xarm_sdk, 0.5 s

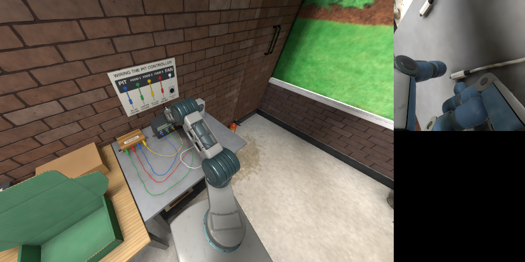R 569 -150 33, -30 -54 -78, 79 31 -52, 21, tips 0 -38 158, -16 0 126, 0 2 153, 23 0 96. Base. Camera 14 132 738, 64 -27 -72, -39 -92 0
arm.set_servo_cartesian([569.3, -150.4, 33.2, -146.3, 19.5, 124.1])
arm.set_gripper_position(113)
arm.move_thumb(0.0, -38.2, 157.6)
arm.move_index(-15.9, 0.0, 125.7)
arm.move_middle(0.0, 2.2, 153.3)
arm.move_ring(22.9, 0.0, 96.1)
base.move(0.0, 0.0, 0.0)

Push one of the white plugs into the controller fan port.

arm.set_gripper_position(77)
arm.move_thumb(0.0, -38.7, 157.5)
arm.move_index(-19.0, 0.0, 121.2)
arm.move_middle(0.0, -5.3, 144.8)
arm.move_ring(23.8, 0.0, 98.2)
base.move(0.1, 0.0, 0.0)
